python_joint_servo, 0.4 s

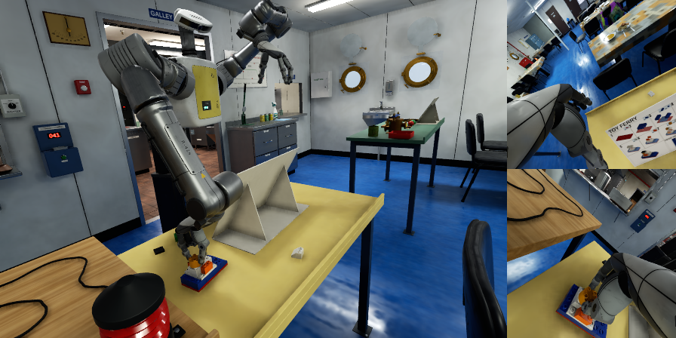R joints 60 79 -122 80 -59 65 4, 315 -552 76, -2 0 -100, -98 18 2, 14, tips 15 29 133, 16 70 135, 7 49 68, -11 47 60. L joints 122 44 -81 115 -87 78 -94, 432 -42 542, -9 5 -99, -97 21 10, 104, tips 9 10 133, 25 -112 135, 6 -113 135, -11 -113 131. Torso joints 821. Base. Camera 683 -1054 477, -32 91 -27, 95 31 -8
right.servo_j([1.051, 1.383, -2.131, 1.396, -1.036, 1.129, 0.064])
right.gripper.move(0.014)
right.move_thumb(0.015, 0.029, 0.133)
right.move_index(0.016, 0.070, 0.135)
right.move_middle(0.007, 0.049, 0.068)
right.move_ring(-0.011, 0.047, 0.060)
left.servo_j([2.122, 0.768, -1.413, 1.999, -1.518, 1.369, -1.647])
left.gripper.move(0.104)
left.move_thumb(0.009, 0.010, 0.133)
left.move_index(0.025, -0.112, 0.135)
left.move_middle(0.006, -0.113, 0.135)
left.move_ring(-0.011, -0.113, 0.131)
torso.move(0.821)
base.move(0.000, 0.000, 0.000)

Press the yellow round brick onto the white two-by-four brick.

right.servo_j([1.023, 1.355, -2.126, 1.360, -1.021, 1.118, 0.046])
right.gripper.move(0.000)
right.move_thumb(0.018, 0.068, 0.117)
right.move_index(0.024, 0.032, 0.116)
right.move_middle(0.007, 0.048, 0.068)
right.move_ring(-0.012, 0.047, 0.060)
left.servo_j([2.122, 0.762, -1.414, 1.992, -1.518, 1.369, -1.649])
